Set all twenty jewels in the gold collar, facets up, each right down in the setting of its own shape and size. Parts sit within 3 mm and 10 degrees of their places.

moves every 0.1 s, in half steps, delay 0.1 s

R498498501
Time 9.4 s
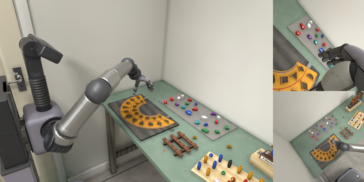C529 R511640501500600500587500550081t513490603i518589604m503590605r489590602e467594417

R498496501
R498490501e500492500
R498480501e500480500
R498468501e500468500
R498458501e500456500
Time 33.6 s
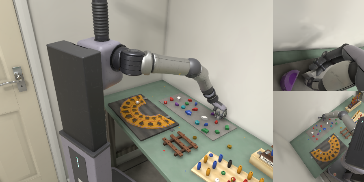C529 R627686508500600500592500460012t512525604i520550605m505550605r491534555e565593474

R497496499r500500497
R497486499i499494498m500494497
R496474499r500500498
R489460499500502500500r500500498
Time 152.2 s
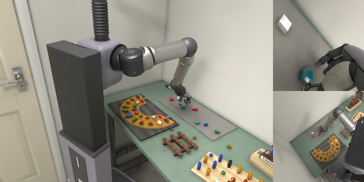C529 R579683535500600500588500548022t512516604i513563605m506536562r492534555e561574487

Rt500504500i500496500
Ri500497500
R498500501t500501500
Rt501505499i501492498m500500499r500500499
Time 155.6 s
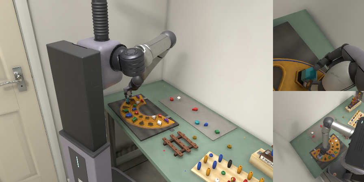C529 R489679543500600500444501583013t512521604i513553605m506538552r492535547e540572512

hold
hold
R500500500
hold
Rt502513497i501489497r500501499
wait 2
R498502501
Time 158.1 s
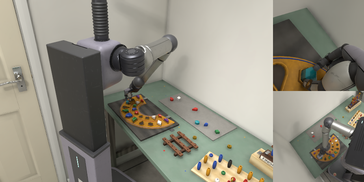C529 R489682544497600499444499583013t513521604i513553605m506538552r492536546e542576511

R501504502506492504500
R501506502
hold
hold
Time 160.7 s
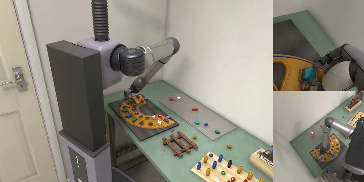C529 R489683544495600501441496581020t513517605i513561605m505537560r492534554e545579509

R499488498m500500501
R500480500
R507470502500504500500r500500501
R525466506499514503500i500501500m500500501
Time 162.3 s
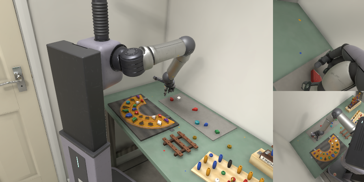C529 R558675559483598515567500575020t513517605i513562605m505537562r492534555e559572491

R609518523505566503500
R570518515504544501500
R537516509
R514512504
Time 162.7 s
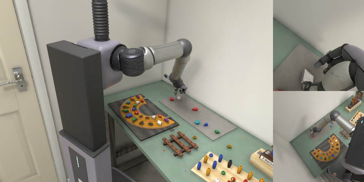C529 R576678562488597523589500546020t513517605i513562605m505537562r492534555e557577495

hold
R498504501
hold
hold
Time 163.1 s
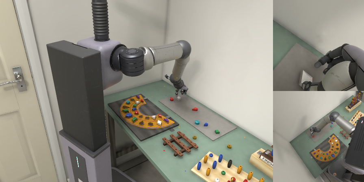C529 R577680563489597523590500544020t513517605i513562605m505537562r492534555e556579496

hold
R497508499500502500500
R495516497
R495526497
R495528497500502500500t500505500i500496500
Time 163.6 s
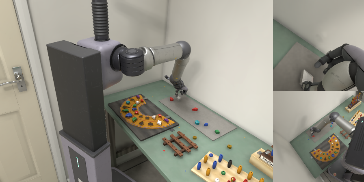C529 R577681563489597523590500544020t513517605i513562605m505537562r492534555e556580496

R497524499i500490500
R498516501t500505500i500494500
R498508501t499505500i500494500
Rt499504500
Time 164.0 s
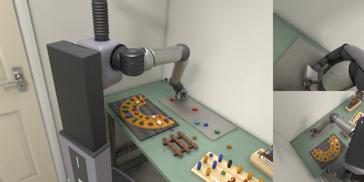C529 R577685562489597523590500543012t513521605i513556606m505537562r492534555e555584497

Rt499500500i500499500
Rt501504498i501494498
Rt501510497i501489497m500500497r500500497
Rt502513496i502487496
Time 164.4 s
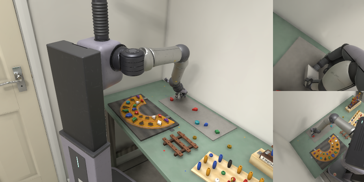C529 R577686563489597524590500543011t512523605i513554606m505537562r492534555e555584497

hold
Rt501513496m500500497r500500498
Rt501513497r500500498
R497486499m500500497r500500498
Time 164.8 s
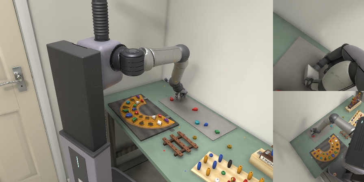C529 R577686563489597524590500543009t513524604i513553605m505537559r492534552e555584497

R497474499
R491458499500498500500m500500498r500500498
R479450499500494500500
R450450495500484500500m500500498r500500498
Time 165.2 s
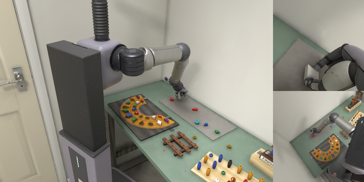C529 R577683562489597524590500543009t513524604i513553605m505537556r492534550e556581496

R417456491499472498500
R381468489500460500500
R352480485500450500500m500501499r500501499e508480485
R333490485500444500500e504492492
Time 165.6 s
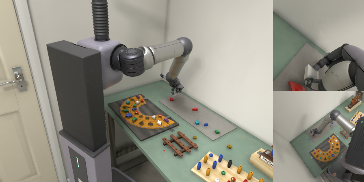C529 R566676561486597522584500554009t513524604i513553605m505537554r492534548e557574494

R326496483500442500500
R324498482500440500500
R322498483501440502500t502512496m500500499r499501499
R322500483501440502500
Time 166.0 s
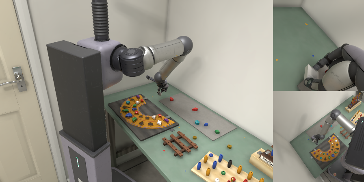C529 R540675559481597517564500577009t513524604i513553605m505538553r492535547e557573494

R324502482501442502500
R334506483501446502500
R354510485500452500500
R389512488500462500500
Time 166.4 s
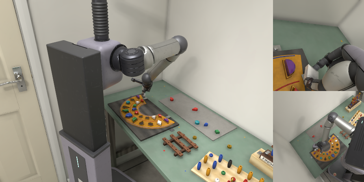C529 R512675556476597510536500593009t514524604i513553605m505538552r491536546e551575502

R422514492500474500500
R456512495
R480510498
hold
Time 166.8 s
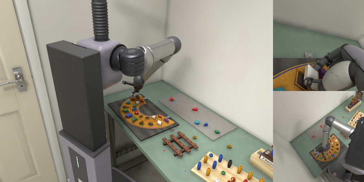C529 R497677554475597506520500598009t514524604i513553605m505538552r491536546e546578507

hold
hold
hold
R498502501
R497506499499500498500
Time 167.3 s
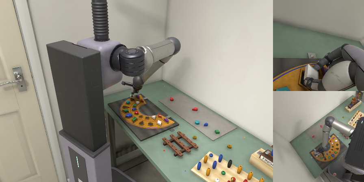C529 R496678554474597505519500598009t514524604i513553605m505538552r491536546e546578508

R497510499499500496500
R499514498498500494500e496514506
R499514498e497514503
R497516499
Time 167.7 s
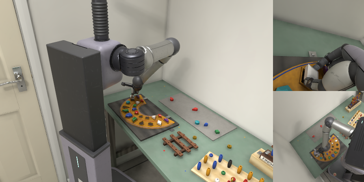C529 R496680554476597505519500598009t514524604i513553605m505538552r491536546e545579508

R498514501501500497500
R498514501
R500512500
hold
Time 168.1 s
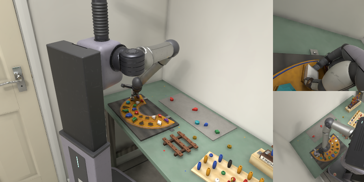C529 R496682554477597505519499598009t514524604i513553605m505538552r491536546e545582509

hold
hold
Rt501509498i501491497
Rt500503499i500497499
Rt500499500i500501500
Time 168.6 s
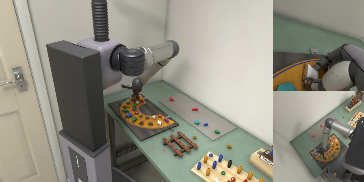C529 R496683554478597505519499598009t514524604i513553605m505538552r491536546e545583509

Rt500498500i500502500
Rt500497500i500503500
Rt500497500i500503500
R498500501t500497500i500503500
Rt500499500i500503500m500499502r500499502
Rm500499505r501498505
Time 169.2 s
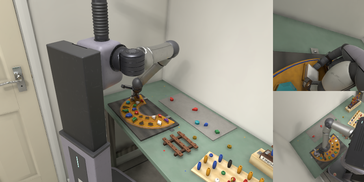C529 R496683554478597505519499598016t514520604i513558605m505538552r491536546e545583509

Rt499500500r501498506
Rm500500505r500499505
R497498499m500500505r500500504
R497494499m500500505
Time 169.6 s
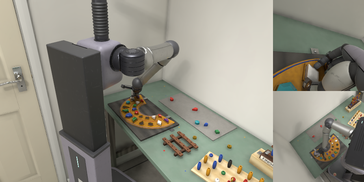C529 R496683554478597505519499598017t513519604i513560605m505537557r492534552e545583509

R497488499r500500502
R500480500i499500500
R506472500500504500500
R518466503499510498500t500497500i500503500
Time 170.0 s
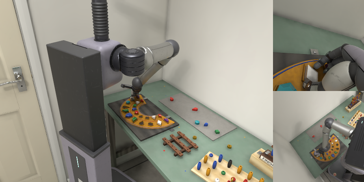C529 R496682554478597505519499598017t513519604i513560605m505537562r492534555e545582509

R547464503498526494500i500503500
R580466505496546493500
R618476508494566489500
R646484509492582488500e517472480
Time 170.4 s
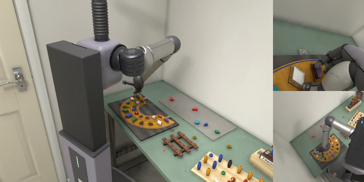C529 R502677554480598507530500595021t513517604i513563605m505537562r492534555e546576507

R664492512491592486500e515482482
R672496511489596487500e509488489
R675498512486598488500e506500494
R673502513484598489500
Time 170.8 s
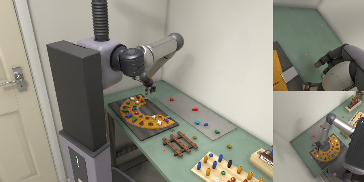C529 R527675556490599509570500571021t513516604i513563605m505537562r492534555e548572504

R662508512484592490500
R644514510485582494500
R610518508489562497500
R575518505493542498500
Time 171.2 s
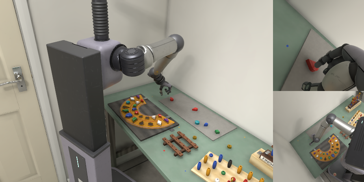C529 R554676558499600503596500528021t513516604i513563605m505537562r492534555e549575505

R541516503495524497500
R517514501
hold
hold
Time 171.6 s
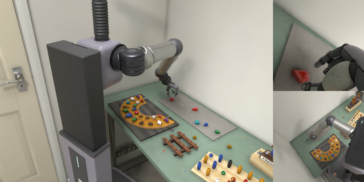C529 R564679559500600500600500509021t513516604i513563605m505537562r492534555e548580506

hold
hold
R498508501502500499500
R497518499
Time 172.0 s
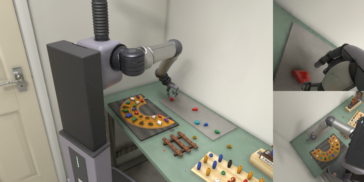C529 R564680559500600500600500509021t513516604i513563605m505537562r492534555e548581506

R497526499
R497528499t500504500i500496500
R497524499t500505500i500490500
R498516501i500495500
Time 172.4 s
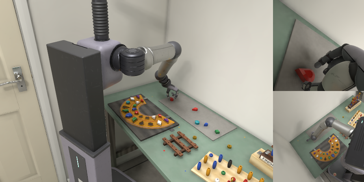C529 R564684559500600500600500509019t513518604i513561605m505537562r492534555e547583506

Rt500504500i500495500
R498502501t500503500i500497500
Rt500503500
R497500499t500502500i500496499
Rt500507498i501492497m500500498r500500498
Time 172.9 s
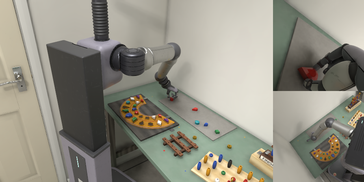C529 R564686559500600500600500509012t513522604i513555606m505537562r492534555e546585507

Rt501511497i502487496m500500497
Rt501512497r500500497
Rt501512497m500500497
R498496501r500500498
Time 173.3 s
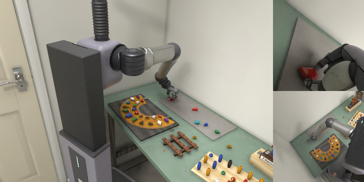C529 R564686559500600500600500509010t513523604i513554605m505537560r492534553e546585507

R498486501m500500497r500500498
R497474499500502500500
R491460497500506500500m500500497r500500498
R479452492500514500500
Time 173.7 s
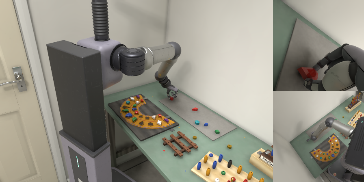C529 R564684559500600500600500508010t513523604i513553605m505537557r492534551e547584507

R450450483500534500500m500500498r500501498
R417456472500558500500
R379468460500584500500m500501498r500501498
R351482450500604500500
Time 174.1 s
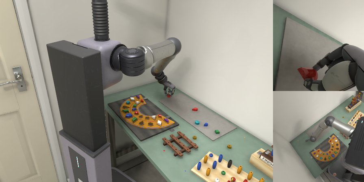C529 R556677556500600501599500488010t513523604i513553605m506537554r492535548e546579507

R333490441500616500500
R324496438500622500500
R321498437498626501500
R321500437498628501500
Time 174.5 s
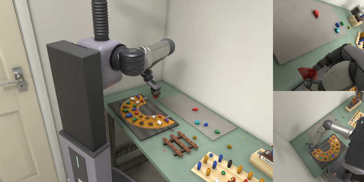C529 R531675547500600502574501432011t513523604i513553605m506538553r492535547e540581513

R321500437498628501500r500501499
R324502438498626501500
R333506441498618501500
R350510448499606503500
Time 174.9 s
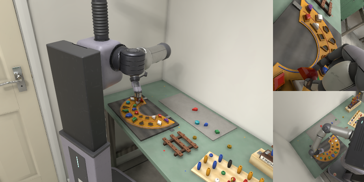C529 R503675537502600502514502401011t513523604i513553605m506538553r491536547e536588515

R386512460499582503500
R421514471499556503500
R455514485499532503500
R477512493
